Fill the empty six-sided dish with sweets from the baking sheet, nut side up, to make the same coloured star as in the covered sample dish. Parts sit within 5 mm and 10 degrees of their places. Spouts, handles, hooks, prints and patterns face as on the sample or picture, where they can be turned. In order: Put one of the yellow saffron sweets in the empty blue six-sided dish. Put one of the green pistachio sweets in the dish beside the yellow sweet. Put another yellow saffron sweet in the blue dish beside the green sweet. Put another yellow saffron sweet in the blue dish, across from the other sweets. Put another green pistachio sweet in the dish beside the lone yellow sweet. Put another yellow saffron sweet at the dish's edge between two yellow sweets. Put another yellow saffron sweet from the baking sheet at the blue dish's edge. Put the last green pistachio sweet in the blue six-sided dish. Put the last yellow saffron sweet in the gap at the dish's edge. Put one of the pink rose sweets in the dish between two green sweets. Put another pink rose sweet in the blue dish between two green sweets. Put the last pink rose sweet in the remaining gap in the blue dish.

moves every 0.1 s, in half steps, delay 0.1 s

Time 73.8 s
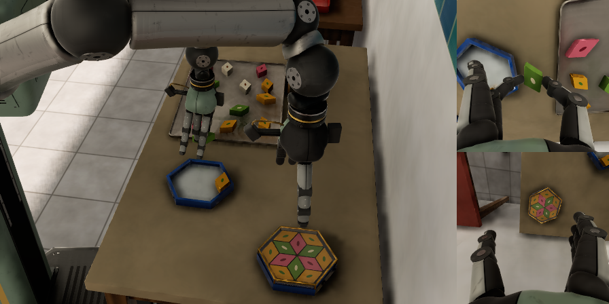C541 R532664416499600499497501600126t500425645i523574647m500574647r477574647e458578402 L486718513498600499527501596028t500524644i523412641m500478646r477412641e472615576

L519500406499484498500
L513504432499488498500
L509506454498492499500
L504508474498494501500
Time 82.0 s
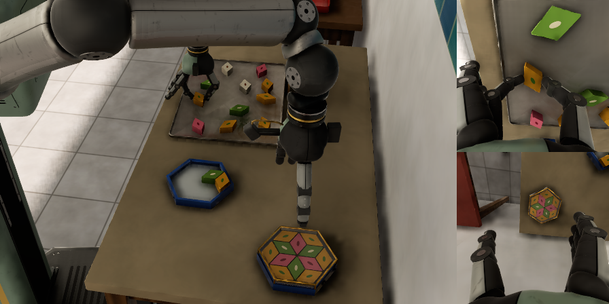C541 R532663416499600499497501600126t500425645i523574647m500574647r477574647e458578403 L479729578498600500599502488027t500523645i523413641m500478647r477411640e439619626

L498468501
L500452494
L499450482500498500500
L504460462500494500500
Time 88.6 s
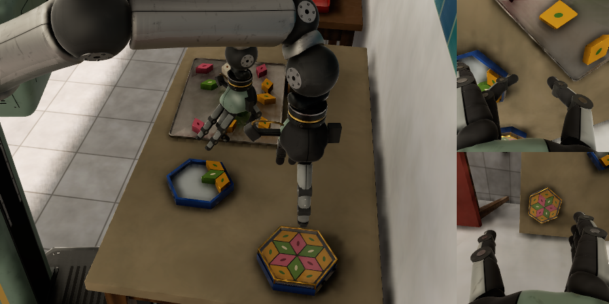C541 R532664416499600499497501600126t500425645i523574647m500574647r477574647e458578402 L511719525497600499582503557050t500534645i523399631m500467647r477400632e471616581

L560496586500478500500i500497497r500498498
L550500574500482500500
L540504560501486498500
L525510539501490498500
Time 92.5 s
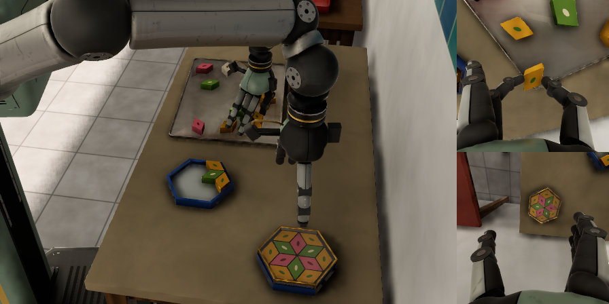C541 R532663416499600499497501600126t500425645i523574647m500574647r477574647e458578402 L518717535499600499565502576028t500523645i523412641m500478646r477407638e470617584

L435498420500478500500e510500466
L434500420499478502500e511492462
L437498419498478501500e511496462
L438500421500478500500e512508458
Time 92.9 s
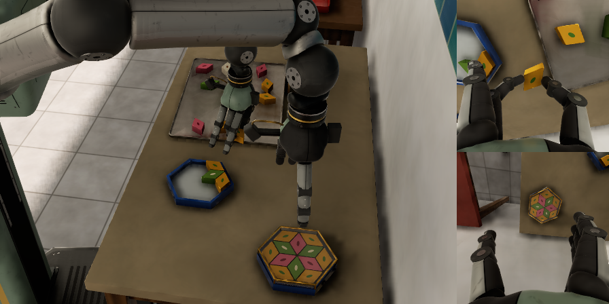C541 R532663416499600499497501600126t500425645i523574647m500574647r477574647e458578402 L504717518499600498551502586028t500523645i523413641m500478646r477407638e472616578

L436500422500478500500e512504449
L438498421498478501500e510492444
L435498420498478501500e508498438
L436500422500478500500e507508440
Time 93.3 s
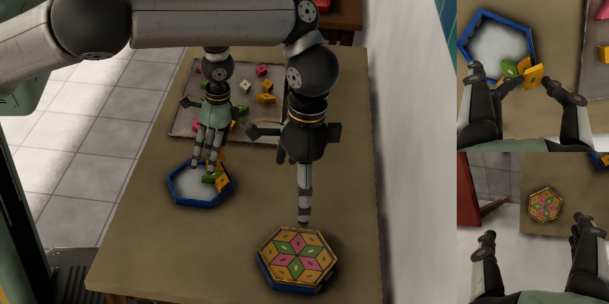C541 R532664416499600499497501600126t500425645i523574647m500574647r477574647e458578402 L491717500499600498536502593028t500523645i523413641m500478646r477407638e474615566

L438498423500478500500e505502433
L438498423498478501500e501492425
L448498435498482501500
L456504452500486500500
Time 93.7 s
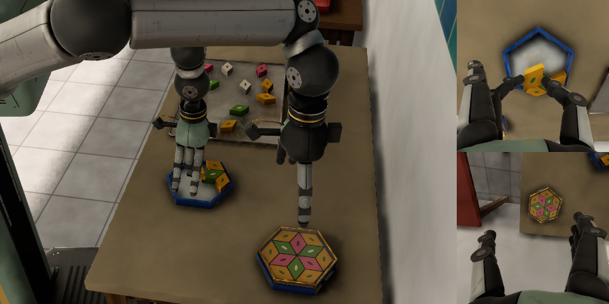C541 R532664416499600499497500600126t500425645i523574647m500574647r477574647e458578402 L479718484499600498521502598028t500523645i523413641m500478646r477407638e475615552

L473506470500490500500
L483510482498494501500
L492508492
L496506499500498500500
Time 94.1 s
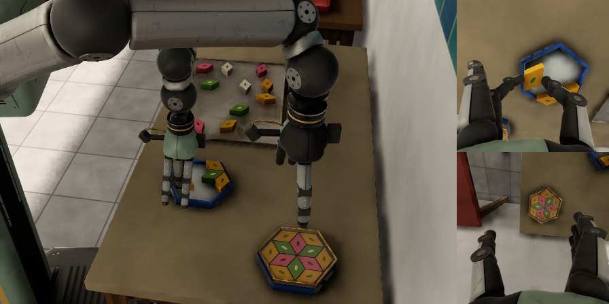C541 R532664416499600499497501600126t500425645i523574647m500574647r477574647e458578403 L475719478499600498516502599028t500523645i523413641m500478646r477407638e475618547

L499504502
L499502502
hold
hold
hold
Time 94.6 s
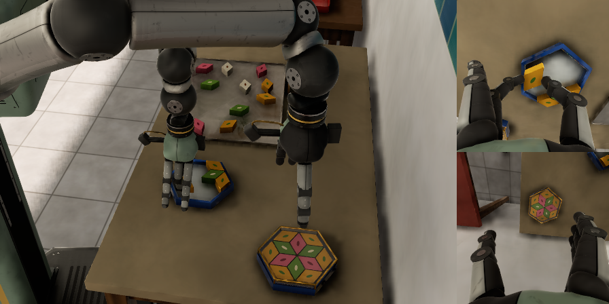C541 R532664416499600499497501600126t500425645i523574647m500574647r477574647e458578403 L475720479499600498515502599028t500523645i523413641m500478646r477407638e475618547

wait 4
L497504505
L497512505
L499520502
L498522501
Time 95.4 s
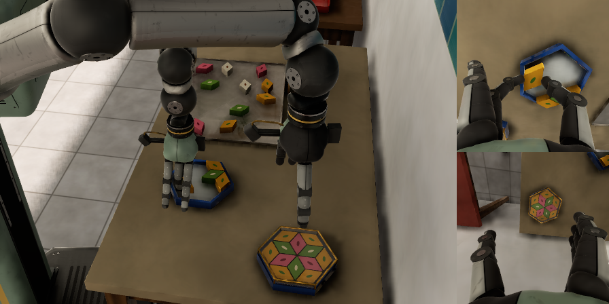C541 R532664416499600499497501600126t500425645i523574647m500574647r477574647e458578403 L475722479499600498515502599028t500523645i523413641m500478646r477407638e475620547

L496518499
L495514497
L495508497
hold
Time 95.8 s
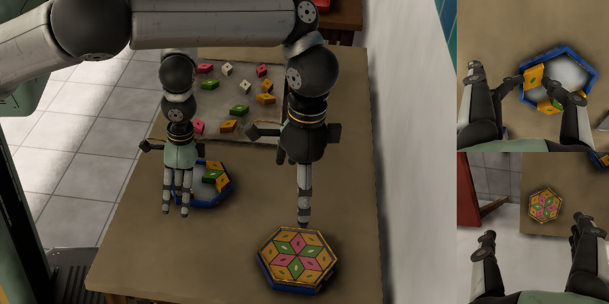C541 R532664416499600499497501600126t500425645i523574647m500574647r477574647e458578403 L475726478499600498515502599028t500523645i523413641m500478646r477407638e474622546

hold
hold
L499500502
hold
hold
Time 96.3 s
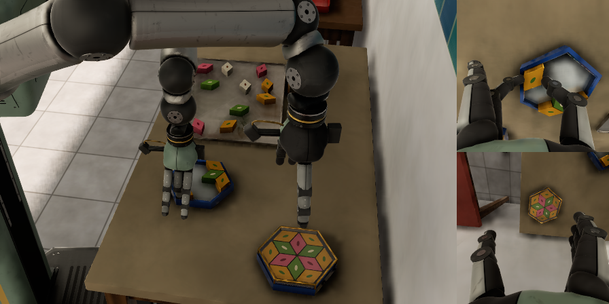C541 R532664416499600499497501600126t500425645i523574647m500574647r477574647e458578403 L474727478499600498515502599028t500523645i523413641m500478646r477407638e474623546

hold
Lt500497500i500497498m500504499
L498500501t500499500i500499500m500501500
Lt500501500m500499500
L497500503
Lt500501500m500498500
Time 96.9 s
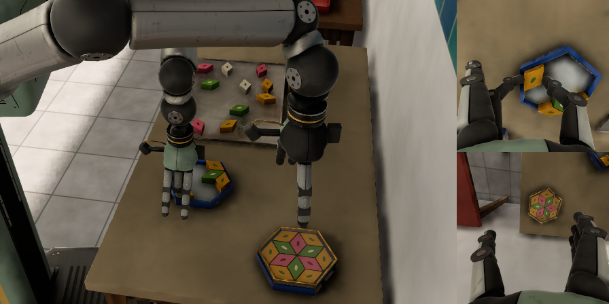C541 R532664416499600499497501600126t500425645i523574647m500574647r477574647e458578403 L475727478499600498515502599029t500524645i523412641m500478647r477407638e474623546

L499496502t500501500
L498482501t500505499m500494500
L499464502t500509500i500493495m500491500r500495496
L497462513i500489492m500491500r500494495
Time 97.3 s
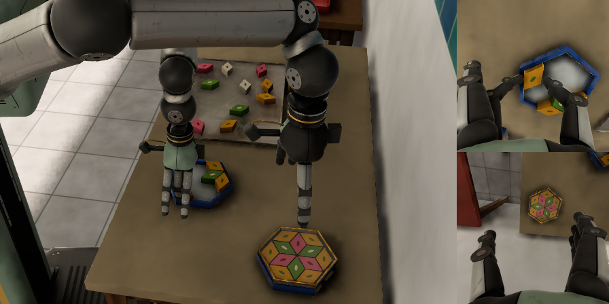C541 R532664416499600499497500600126t500425645i523574647m500574647r477574647e458578403 L475724478499600498515502599035t500527645i523412640m500474647r477407637e475621546

L499470529r500494495
L504480555500502500500i500492493r500494495e503478549
L506488577t500502500i500495495m500499500r500495496
L509494597500502500500
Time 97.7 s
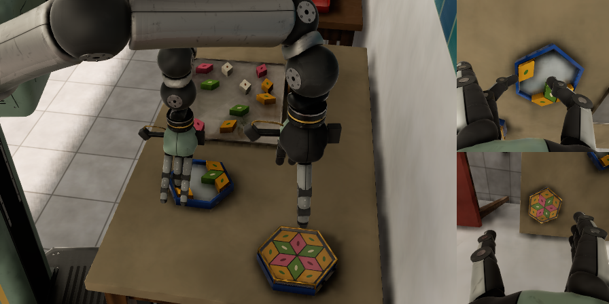C541 R532663416499600499497501600126t500425645i523574647m500574647r477574647e458578402 L475719486499600498516502599049t500534645i523402633m500467647r477400631e475616557

L511498611i500497498
L510498617i500495496
L510498615500502500500i500496496e476486604
L509498613i500497497
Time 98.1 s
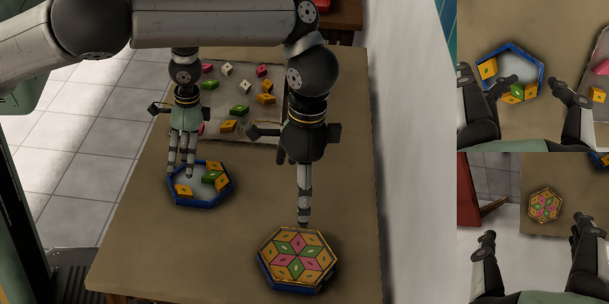C541 R532664416499600499497501600126t500425645i523574647m500574647r477574647e458578402 L478719510499600498517502599050t500534645i523399631m500467647r477398630e471614580

L509498611
L509498613502502499500i500496496
L511498611e454492584
L511500613500502500500e447492582
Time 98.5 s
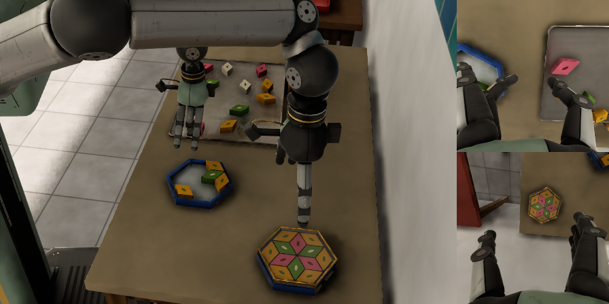C541 R532663416499600499497501600126t500425645i523574647m500574647r477574647e458578402 L480718534499600498519502598050t500535645i523400632m500467647r477398630e462612601

L509500613e442496579
L509498613500502500500e440498572
L510498615502502499500
L511498613
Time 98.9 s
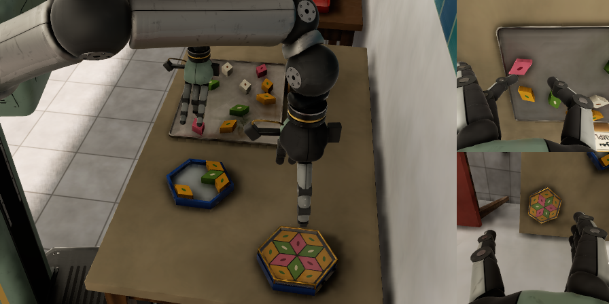C541 R532664416499600499497501600126t500425645i523574647m500574647r477574647e458579403 L482719559499600498520502598050t500535645i523400632m500467647r477398630e448612618

L511498611502502499500
L509500613e445502543
L510500609500502500500e449498536
L510500593e462506527
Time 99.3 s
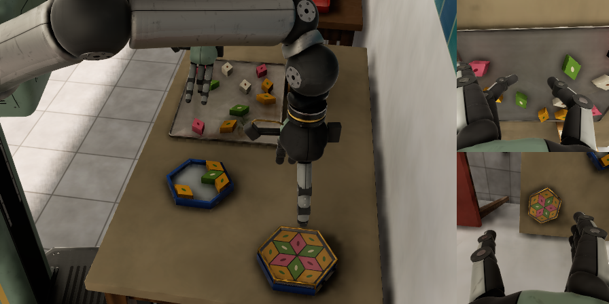C541 R532663416499600499497501600126t500425645i523574647m500574647r477574647e458578403 L485719583499600498521502598050t500535645i523400632m500467647r477398630e434612628

L506504571e475516517
L503508549e483520513
L499514527
L501512512
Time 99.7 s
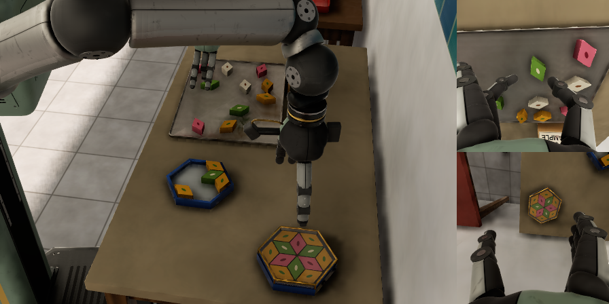C541 R532663416499600499497501600126t500425645i523574647m500574647r477574647e458578402 L486720597499600498522503598050t500535645i523400632m500467647r477398630e429616632

L501510502
L499508498
L498504499
hold
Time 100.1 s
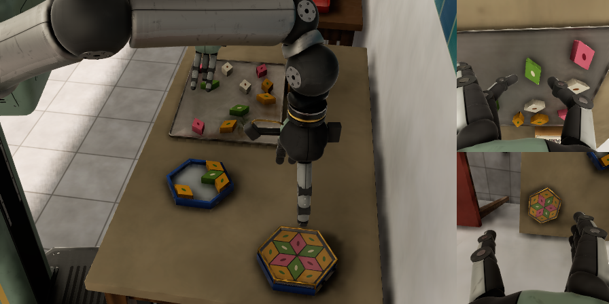C541 R532664416499600499497501600126t500425645i523574647m500574647r477574647e458578402 L486723598499600498522502598050t500535645i523400632m500467647r477398630e430616632

hold
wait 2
L499498496
hold
hold
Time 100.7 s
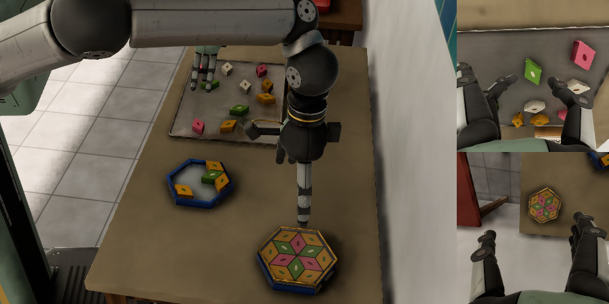C541 R532663416499600499497501600126t500425645i523574647m500574647r477574647e458578402 L486723598499600498522502598050t500535645i523400632m500467647r477398630e430616632

hold
L497512497500504500500t500496500i500497497m500503500
L497526497500508500500t500493500m500507500
L498526499t500490500m500510500
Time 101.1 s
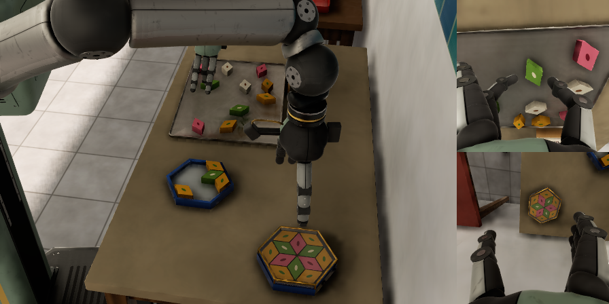C541 R532663416499600499497501600126t500425645i523574647m500574647r477574647e458578402 L486726597499600498525502597045t500532645i523401632m500469647r477398630e431617631

L499518498500502500500t500488500m500512500
L498510499t500488500m500512500
Lt500496499i500497498m500505499
L498500501t500496498i500501500m500507497r500504503
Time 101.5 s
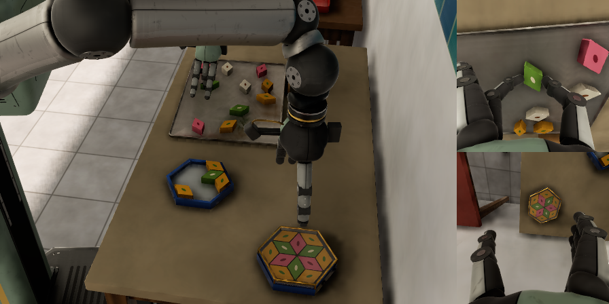C541 R532663416499600499497501600126t500425645i523574647m500574647r477574647e458578402 L486729597499600498526502597028t500523646i523401632m500478647r477398630e432618631

Li500503503r500506505
Lt500493498i500506505m500510497r500507505
Li500506505m500509498r500506505
Li500506505r500506505
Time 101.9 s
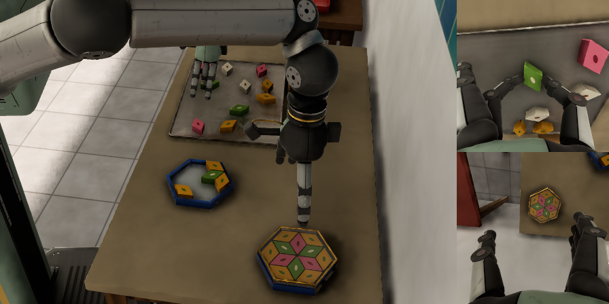C541 R532663416499600499497501600126t500425645i523574647m500574647r477574647e458578402 L487729598499600498526502597027t500523645i523404635m500478646r477404635e432619631

Lt500494499i500502502r500507504
L498496499r500503502
L498476499
L497456497r500504502
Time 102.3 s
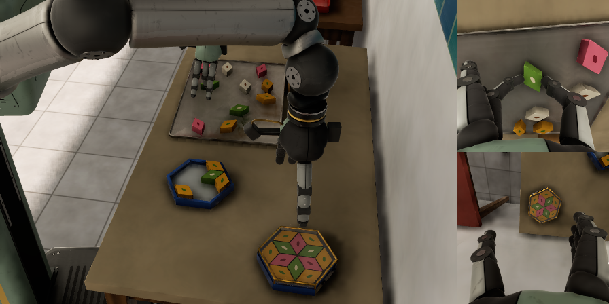C541 R532664416499600499497501600126t500425645i523574647m500574647r477574647e458578402 L486727598499600498526502597027t500523645i523407637m500478647r477409638e431618631

L497448488500498500500i500501501r500504502
L497456472500494500500
L497468449502486499500r500503502
L495482425502478499500
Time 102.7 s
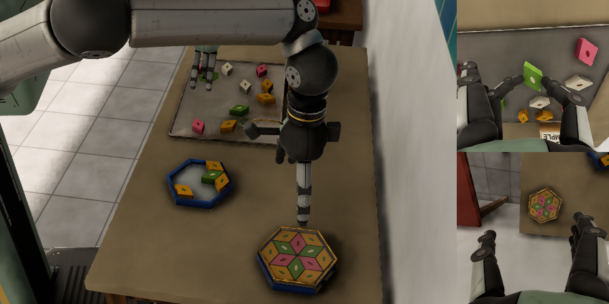C541 R532663416499600499497501600126t500425645i523574647m500574647r477574647e458578402 L486718592499600498520502598027t500523645i523408638m500478647r477414641e431615631

L495492404501474502500
L495498394499470502500
L494498390500470500500
L494498392500470500500e563500448
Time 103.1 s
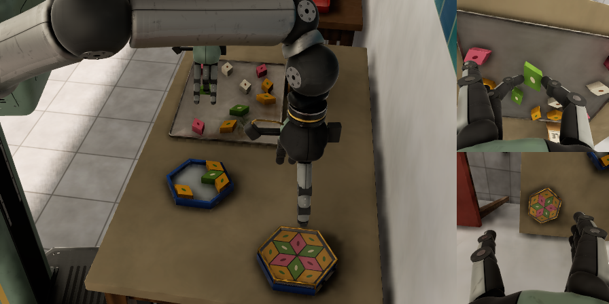C541 R532664416499600499497501600126t500425645i523574647m500574647r477574647e458578402 L486717570499600499499501600027t500523645i523408638m500478647r477416642e443616623

L493498388498468501500e566498437
L492498390498468501500
L494498390499468498500
L496498389499468498500
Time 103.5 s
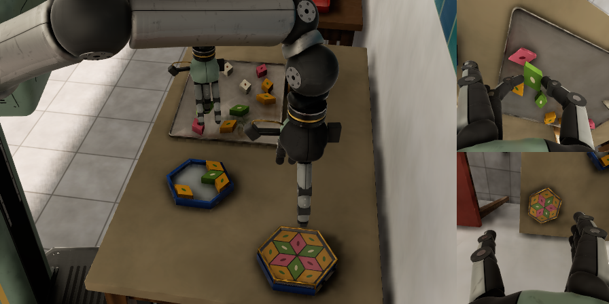C541 R532664416499600499497501600126t500425645i523574647m500574647r477574647e458578403 L485717549499600498479502598027t500523645i523408638m500478647r477416642e453616612

L494498390500468500500
L494498392500470500500e552506406
L492498392498470501500e546484399
L494498392498468499500e539488395
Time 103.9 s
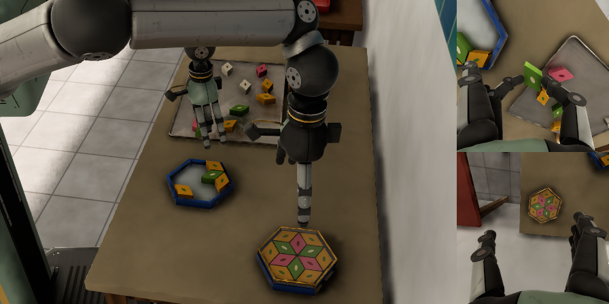C541 R532664416499600499497501600126t500425645i523574647m500574647r477574647e458578403 L484717522500600499454501589027t500523645i523408638m500478647r477416642e468616589

L494498392499468498500e533502396
L492498392500468500500e526502394
L494496390498468501500e518492388
L493500394498470501500e510500398
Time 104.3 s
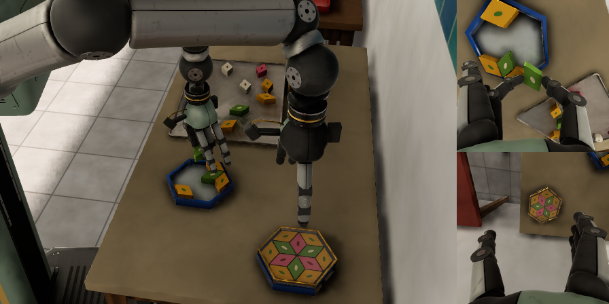C541 R532664416499600499497501600126t500425645i523574647m500574647r477574647e458578402 L483717499500600499434501575027t500523645i523408638m500478647r477416642e474615566

L495500410499474498500
L494502431499480498500
L497504455498488499500
L495510474498492501500
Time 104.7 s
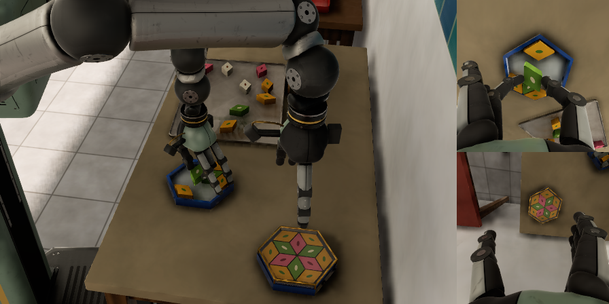C541 R532664416499600500497500600126t500425645i523574647m500574647r477574647e458578403 L483718482500600499424501565027t500523645i523408638m500478647r477416642e475618551

L498508492
L498506501
L499506502
hold
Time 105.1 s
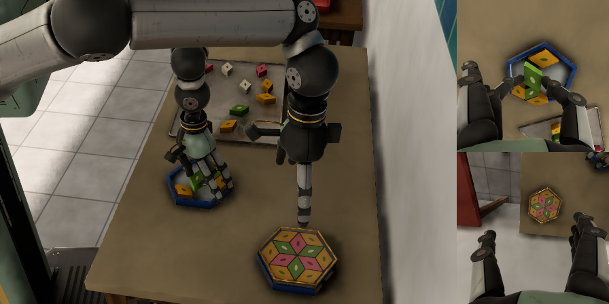C541 R532664416499600499497501600126t500425645i523574647m500574647r477574647e458578403 L483720481500600499422501563027t500523645i523408638m500478647r477416642e475619549

hold
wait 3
L497498505
hold
hold
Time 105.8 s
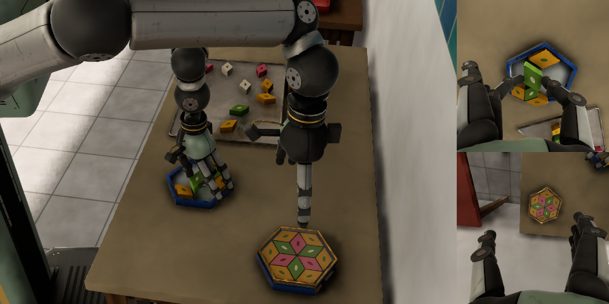C541 R532664416499600499497500600126t500425645i523574647m500574647r477574647e458578403 L482720481500600499423501563027t500523645i523408638m500478647r477416642e475619549

hold
L501504502502498499500
L501512502
L499518502
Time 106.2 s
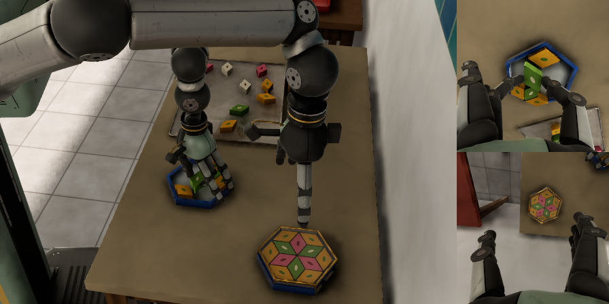C541 R532664416499600499497501600126t500425645i523574647m500574647r477574647e458578403 L483722481500600500422500563027t500523645i523408638m500478647r477416642e475620549

L498522501
L496520499
L492516500
L494508502
